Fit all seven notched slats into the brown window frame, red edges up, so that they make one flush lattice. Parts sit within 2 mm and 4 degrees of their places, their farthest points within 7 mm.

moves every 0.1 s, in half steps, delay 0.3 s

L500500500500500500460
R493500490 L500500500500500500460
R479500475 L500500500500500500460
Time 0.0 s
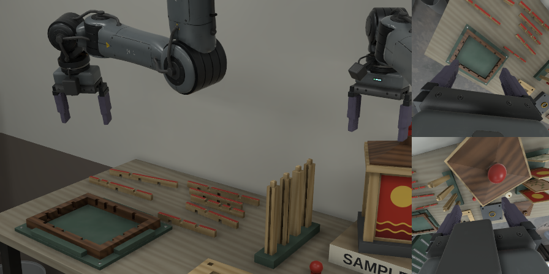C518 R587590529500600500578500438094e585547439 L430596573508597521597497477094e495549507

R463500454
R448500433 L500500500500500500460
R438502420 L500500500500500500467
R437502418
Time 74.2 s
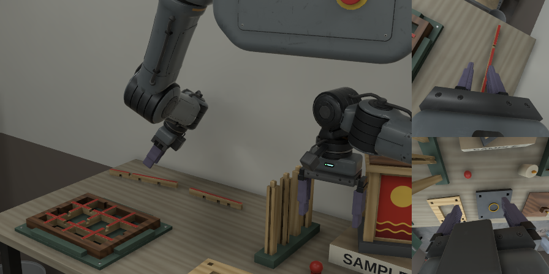C518 R559623499500600500586500449094e620580434 L461646637448583520537501593032e473572542

L500500500
L500500500500500500500
L500500500
hold
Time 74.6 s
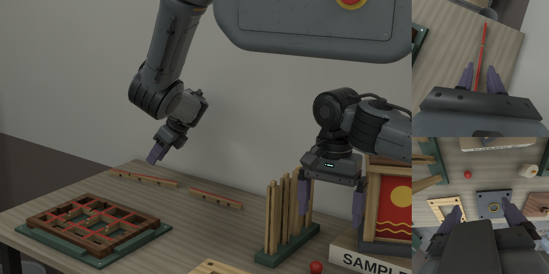C518 R559623499500600500586500449094e620580434 L462646642450583525544500590032e474571545

L498502502
L489518506
L479536512
L475552513
L477558512
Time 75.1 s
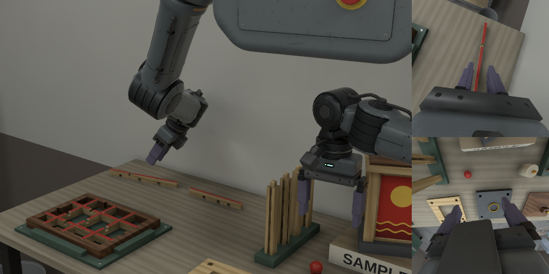C518 R559623499500600500586500449094e620580434 L462647642450583525545500590032e474571545

L484550507
L493532505
L498516502
hold
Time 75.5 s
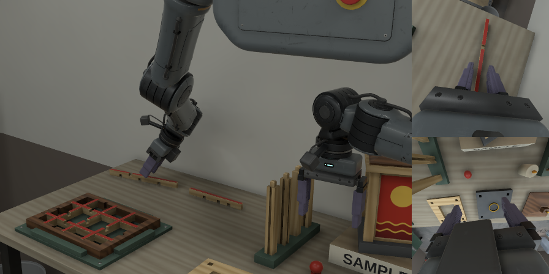C518 R559623499500600500586500449094e620580434 L456658645450583525544500590032e479569552

hold
L500500500500500500468
hold
hold
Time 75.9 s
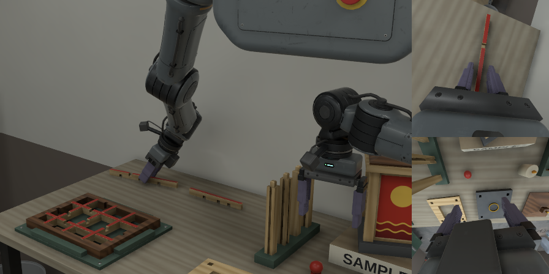C518 R559623499500600500586500449094e620580434 L456661645450583525544500590032e482568555

hold
hold
hold
hold
hold
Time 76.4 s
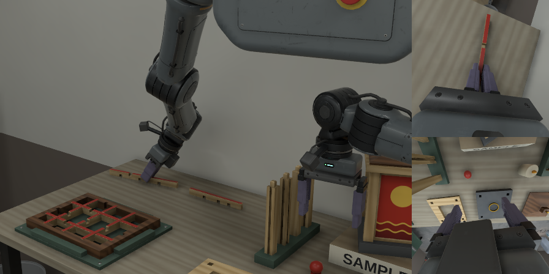C518 R559623499500600500586500449094e620580434 L456661645450583525544500590009e482568555

L498480500
L498456498
L493438482500502500500
L489432463500504500500
L479454433500506500500e444518410
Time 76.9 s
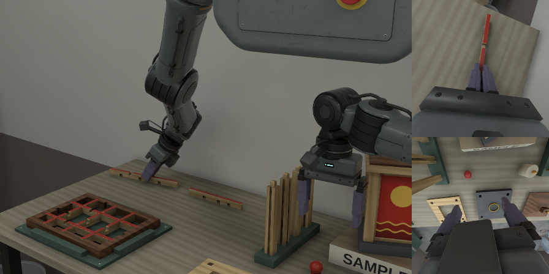C518 R559623499500600500586500449094e620580434 L456660645450583525544500590008e481568554

L471482411500506500500e451516397
L469498398500506500500e453508395
L469502398498506502500e457500396
L469502400500506502500
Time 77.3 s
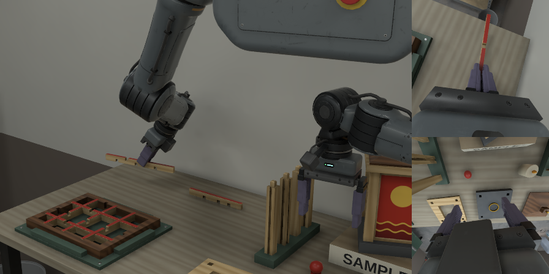C518 R559623500500600500586500449094e620580434 L453647637451583527547500588008e469572538

L471502400500506500500
L469502398500506500500
L469502400500506500500
L471500400500506500500e486472404
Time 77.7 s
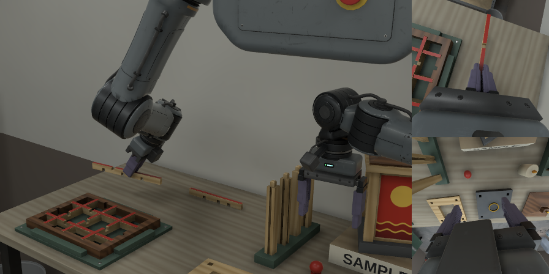C518 R559623499500600500586500449094e620580434 L447646615452583529551500586008e459572515

L471500400500506500500e492468405
L471502400500506500500e491462411
L468504402500506500500e492458417
L473512411500506500500e495460430
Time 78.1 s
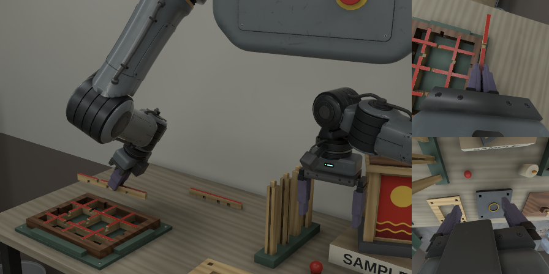C518 R559623499500600500586500449094e620580434 L440646592453583531556500583008e454567492

L478520424e500468449
L487526453500502500500e503484474
L492526476
L498516491
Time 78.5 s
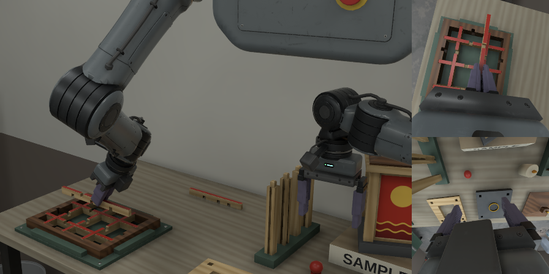C518 R559623499500600500586500449094e620580434 L433647571455583533560500580008e452558474

hold
hold
hold
L500502500
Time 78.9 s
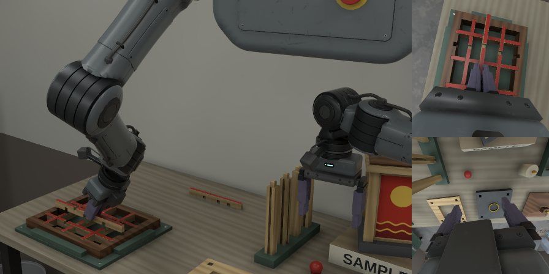C518 R559623499500600500586500449094e620580434 L431652564455583534560500580008e452556471

L500506500500502500500
L500506500
L500506500
L502504502
hold
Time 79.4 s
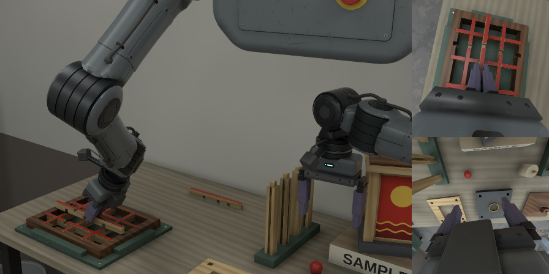C518 R559623499500600500586500449094e620580434 L431653563456583534561500579008e452556471

L504500503
L504500503
L502500502
L498502500
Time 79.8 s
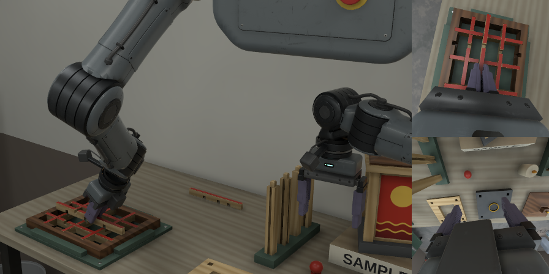C518 R559623499500600500586500449094e620580434 L432654564455583534561500580008e453556471

L496502497
L497502495
L498504498
L500506500
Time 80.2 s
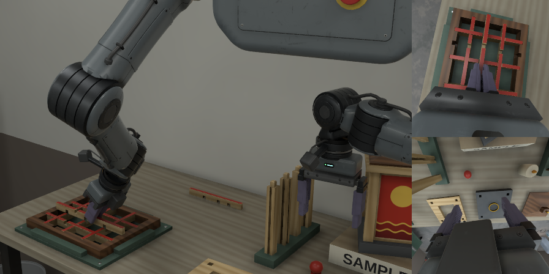C518 R559623499500600500586500449094e620580434 L432654564455583534561500579008e452556471

hold
hold
hold
L500504500
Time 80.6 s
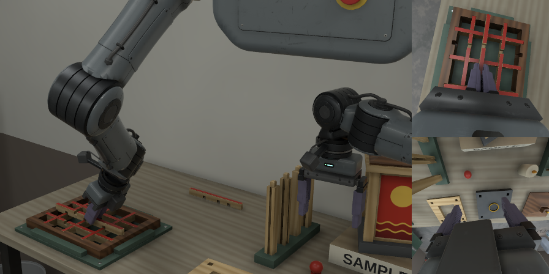C518 R559623499500600500586500449094e620580434 L431655564456583534561500579008e453556471

L500508500
L502508500
L502508500
hold
L500504502
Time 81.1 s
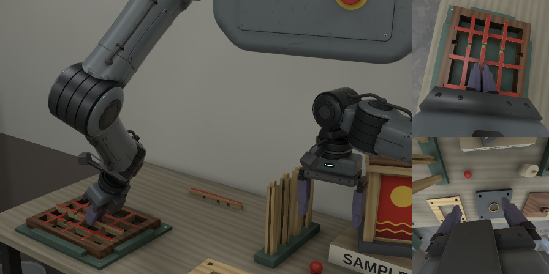C518 R559623499500600500586500449094e620580434 L431656564456583534561500579008e453557472

L498504500
L498504498
L500506498
L500508500
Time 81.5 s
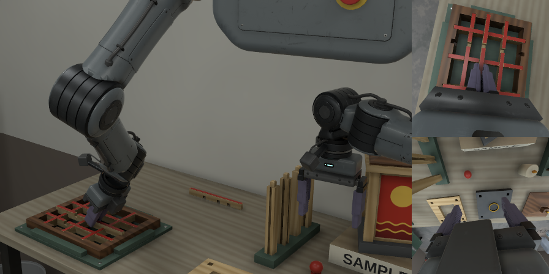C518 R559623499500600500586500449094e620580434 L431656564455583534561500579008e453557472

L500510500
L500510500
L500506500
hold
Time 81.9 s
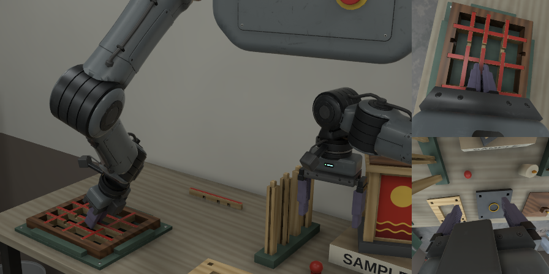C518 R559623499500600500586500449094e620580434 L431658564456583534561500579008e453558473

hold
L500504500498500500511
hold
hold
hold
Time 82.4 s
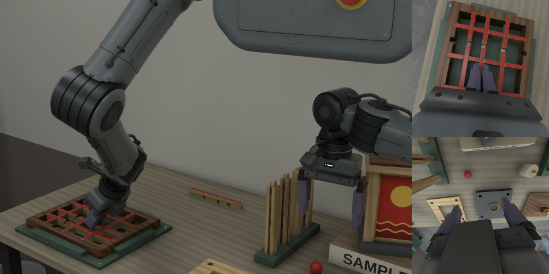C518 R559623499500600500586500449094e620580434 L431658564455583534561500579008e453558473

L500504500
hold
L500490500
L500474500
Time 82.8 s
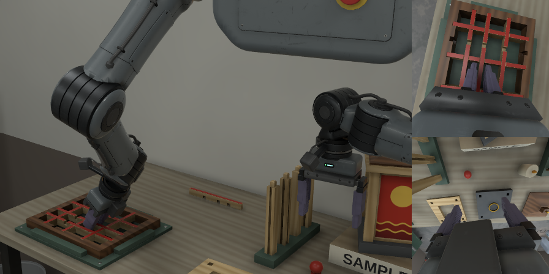C518 R559623499500600500586500449094e620580434 L431659564455583534561500579019e453558474

L504454503
L515434509e496480477
L537436521500500498500
L566462537
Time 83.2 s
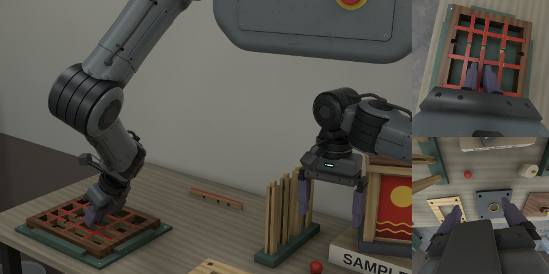C518 R559623499500600500586500449094e620580434 L432655564456583534561500579019e452557472

L586484551498500498500
L593494557
L591500555498498500513
L590502552
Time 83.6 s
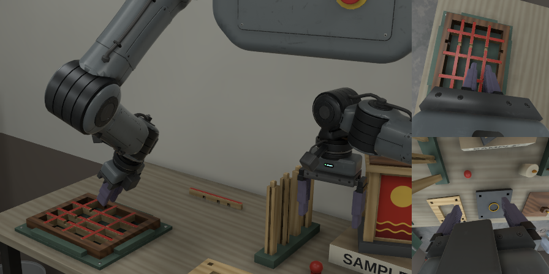C518 R559623499500600500586500449094e620580434 L442644570457584534561500579019e452556471

L591500555498500498500
L591502555e514534594
L592504553498500498500
L594504553
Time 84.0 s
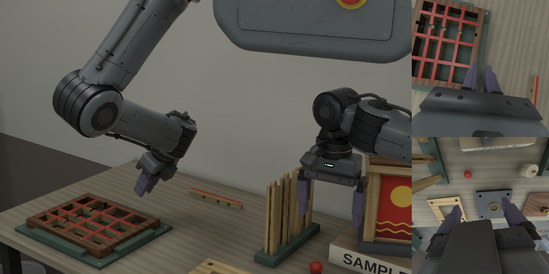C518 R559623499500600500586500449094e620580434 L463643582457584532560500580019e449563490

L591504555498500498500
L591504555
L590506550496500497500
L586508549
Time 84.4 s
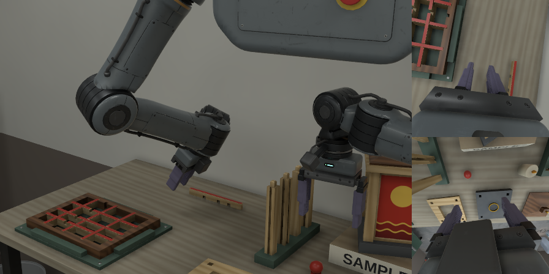C518 R559623499500600500586500449094e620580434 L483644594458585532560500580032e453569512

L575508541498500498500
L555504529
L531502516
L511502506500500498500
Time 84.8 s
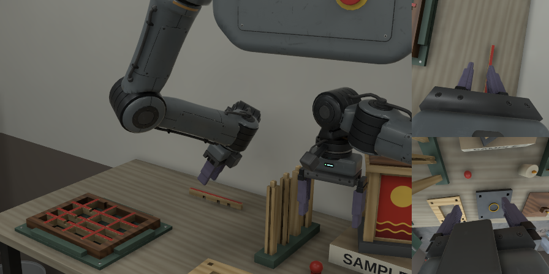C518 R559623499500600500586500449094e620580434 L503646606459586530560500580032e466573530

hold
hold
hold
hold
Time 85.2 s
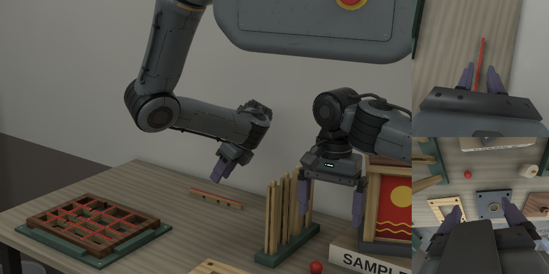C518 R559623499500600500586500449094e620580434 L509646609460587530560500580032e473575534

L490518508
L483538513e531516478
L481552513
L483560513
L486550509
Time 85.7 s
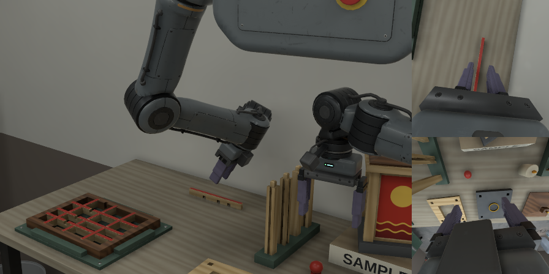C518 R559623499500600500586500449094e620580434 L508648610460587530560500580032e474576533

L493532505
L498514502
L500504500
hold
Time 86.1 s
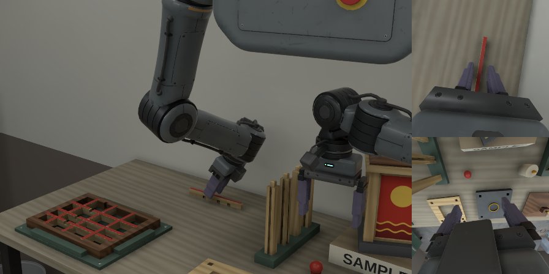C518 R559623499500600500586500449094e620580434 L504660612460587530560500580032e481579529

L500500500500500500468
hold
hold
hold
hold
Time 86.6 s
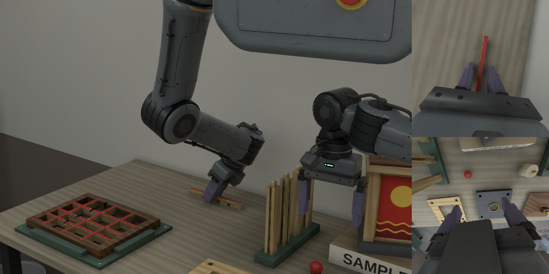C518 R559623499500600500586500449094e620580434 L504662612460587530560500580032e482579529

hold
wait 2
L500482500
L500460500500502500500
L490442498500510500500
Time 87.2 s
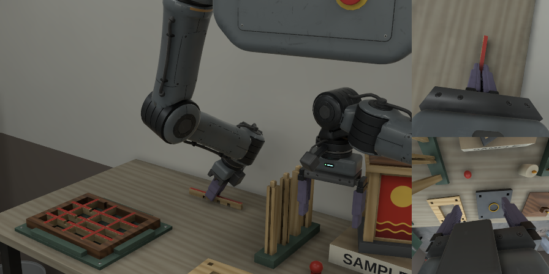C518 R559623499500600500586500449094e620580434 L504662612460587530560500580008e482579529

L479436494500520500500
L462454484498530500500
L447476477500534500500e450490425
L440492474500534500500
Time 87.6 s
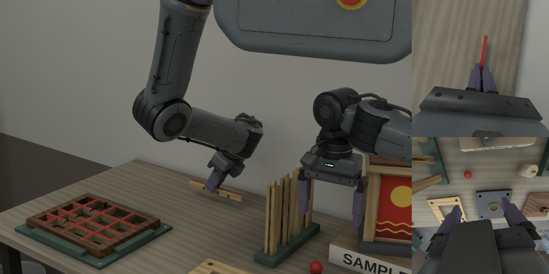C518 R560623499500600500586500449094e620580434 L503654612461587532563500578008e476578528

L438498474500534500500
L435500477502536500500
L436500475502536500500
L436500473500534500500
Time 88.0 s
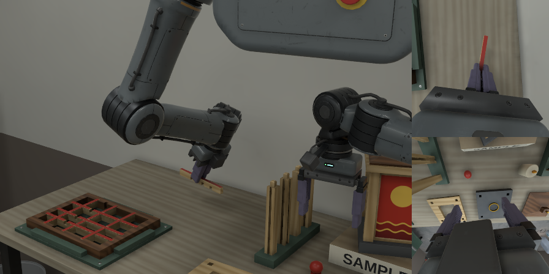C518 R559623499500600500586500449094e620580433 L493647608470587539580500560008e464575514

L436500473500534500500e475474440
L438500472500536500500e470470453
L441500470500536500500e460464466
L438500472500536500500e454460477
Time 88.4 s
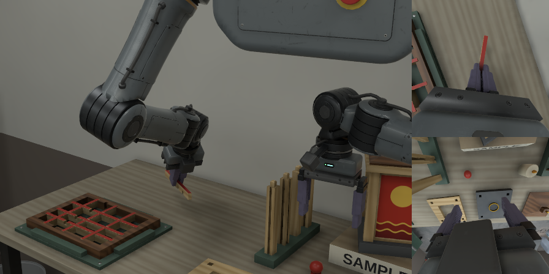C518 R559623499500600500586500449094e620580433 L478647602481587546593500537008e458570496

L438500472498534498500
L438500472498534498500
L438502472500534500500
L438500472500536500500
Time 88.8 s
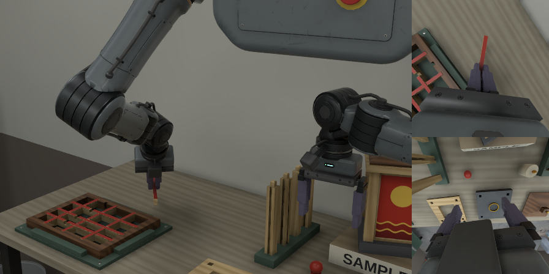C518 R559623499500600500586500449094e620580434 L464647596495586550600501509008e449562488

L438500472500536500500
L436500471500534500500
L437500469500534500500e467462514
L439502470500534500500
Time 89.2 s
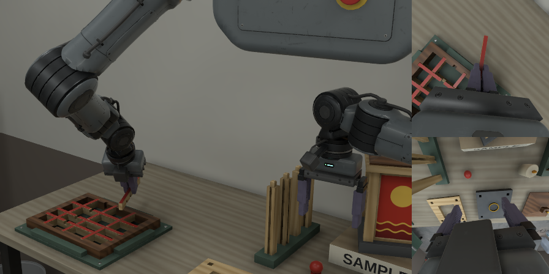C518 R559623499500600500586500449094e620580434 L451647589509587549598500482008e438552487

L440504472500534500500
L444512475500532500500
L452522476500526500500
L469526484500516500500
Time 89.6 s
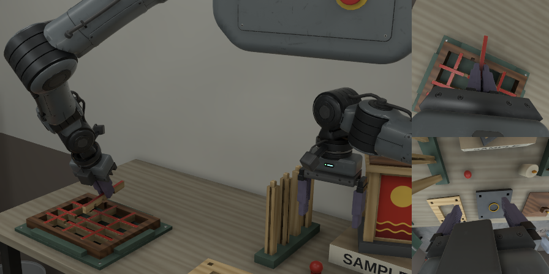C518 R559623499500600500586500449094e620580434 L437647582522587545590500457008e430542491

L483524491
L493514496
hold
hold
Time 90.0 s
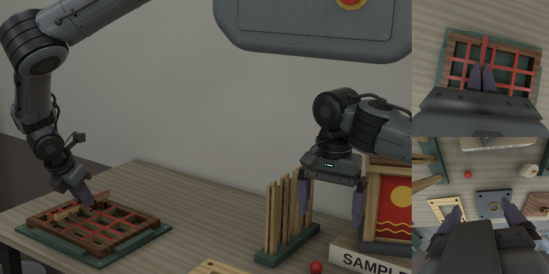C518 R559623499500600500586500449094e620580434 L426651577530586540580500440008e426539498

hold
L500504500500502500500
L500508502
L502508502
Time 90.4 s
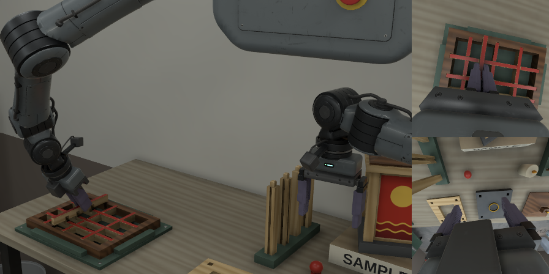C518 R559623499500600500586500449094e620580434 L425652577530586540580500440008e426539499

L502506500
L498504500
L496500501
L495500503
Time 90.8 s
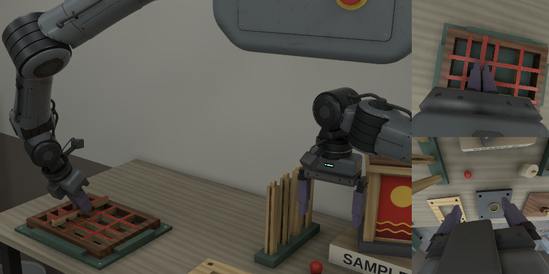C518 R559623499500600500586500449094e620580434 L425654577531586540579500439008e426540501

hold
hold
L500500502
L502500500
